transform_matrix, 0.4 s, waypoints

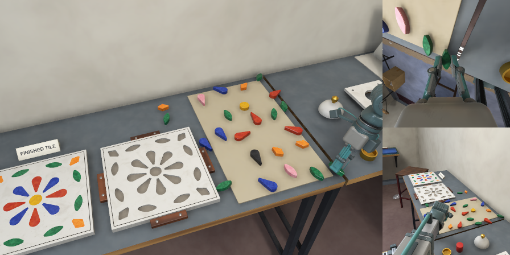R 455 426 38, 1 34 -94, 12 -94 -33, 20. Base. Camera 117 1047 780, 65 -30 -70, -46 -89 -4
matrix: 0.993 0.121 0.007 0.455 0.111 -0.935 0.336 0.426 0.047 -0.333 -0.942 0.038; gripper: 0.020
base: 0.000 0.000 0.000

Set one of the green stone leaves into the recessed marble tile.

matrix: 0.999 0.046 0.014 0.483 0.040 -0.956 0.289 0.479 0.027 -0.288 -0.957 0.065; gripper: 0.010
